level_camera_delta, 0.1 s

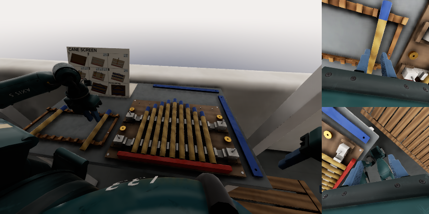R 335 287 78, -1 100 0, 69 1 -72, 61. L -299 360 322, 0 100 0, 99 0 -12, 27. Base. Head 22 42. Camera 424, 0 67 74, 100 0 0

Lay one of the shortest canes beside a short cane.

R500500500 L501524500 B500500500
